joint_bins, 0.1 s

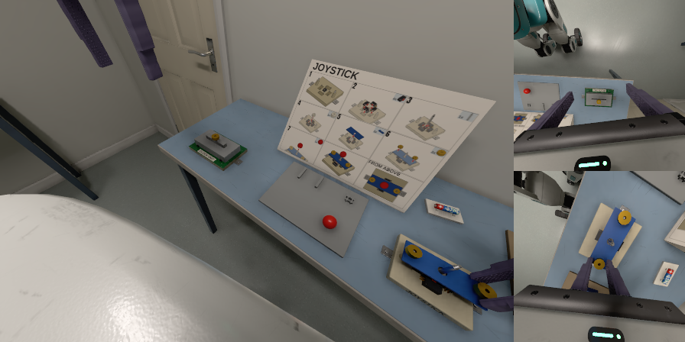R joints 94 72 -91 122 93 -92 133, 372 -314 64, 0 0 -100, 99 12 0, 33. L joints 2 135 13 92 136 -99 11, 355 415 330, 0 0 -100, 0 100 0, 128. Torso joints 330. Base. Camera 140 35 446, 59 30 -75, 45 -89 0

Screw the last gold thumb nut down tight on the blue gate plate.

126 128 130 128 128 127 86 81 128 128 128 128 128 128 128 255 128 128 128 128
